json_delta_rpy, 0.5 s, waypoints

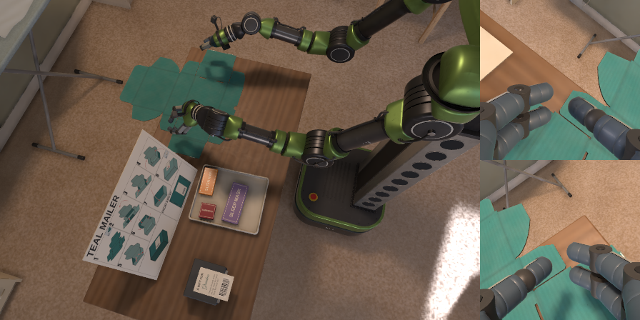R 799 -160 119, 70 -14 -70, -42 -88 -24, 13, tips 0 -16 146, 12 15 147, -12 15 147. L 800 226 119, 69 19 -70, 48 -84 24, 13, tips 0 16 145, 12 -14 146, -12 -14 146. Base. Camera 386 708 1197, 11 -36 -93, -96 -28 -1

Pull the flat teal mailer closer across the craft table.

{"right": {"position": {"x": 50.1, "y": -2.1, "z": -32.9}, "rotation": {"roll": 0.0, "pitch": 0.1, "yaw": 0.0}, "thumb": {"thumb_x": 0.0, "thumb_y": 0.4, "thumb_z": -0.9}, "index": {"index_x": 0.0, "index_y": -0.4, "index_z": -0.5}, "middle": {"middle_x": 0.0, "middle_y": 0.5, "middle_z": -1.1}}, "left": {"position": {"x": 49.2, "y": -7.6, "z": -33.5}, "rotation": {"roll": 0.4, "pitch": 0.0, "yaw": 0.0}, "grip": 0.11, "thumb": {"thumb_x": 0.0, "thumb_y": 0.2, "thumb_z": 0.4}, "index": {"index_x": 0.0, "index_y": -0.3, "index_z": 0.7}, "middle": {"middle_x": 0.0, "middle_y": -0.3, "middle_z": 0.7}}, "base": {"forward": -0.2, "left": 0.3, "turn_left": 0.0}}
